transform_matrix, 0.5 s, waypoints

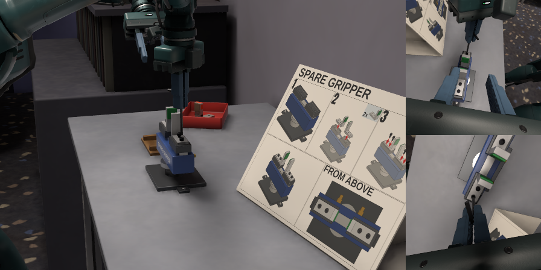R 451 14 196, 1 0 -100, 78 62 0, 5. L 435 174 265, 0 -82 -58, -100 1 -1, 42. Base. Camera 144 -1207 541, 27 91 -31, 96 -28 0
right matrix: -0.623 0.783 0.006 0.451 0.783 0.623 -0.002 0.014 -0.006 0.003 -1.000 0.196; gripper: 0.005
left matrix: -0.009 -1.000 -0.003 0.435 -0.578 0.007 -0.816 0.174 0.816 -0.005 -0.578 0.265; gripper: 0.042
base: 0.000 0.000 0.000

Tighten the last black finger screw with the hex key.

right matrix: -0.974 -0.227 0.004 0.449 -0.227 0.974 0.002 0.017 -0.005 0.001 -1.000 0.198; gripper: 0.000
